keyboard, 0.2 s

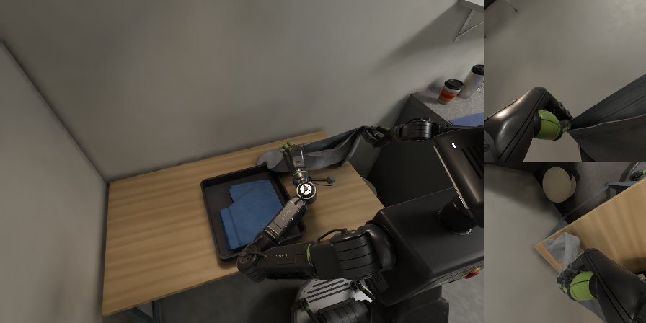R 507 750 831, -54 11 84, 6 99 -9, 0, tips 14 45 123, 22 51 126, 4 51 126, -12 47 122, -27 48 109. L 168 752 727, -15 49 86, 11 87 -48, 0, tips 12 -43 123, 21 -48 125, 4 -51 127, -12 -47 122, -27 -49 109. Base. Camera 1029, -3 75 66, 100 4 0

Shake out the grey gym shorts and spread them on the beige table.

R> d3 f13 s14 q1 L> d3 f13 s14
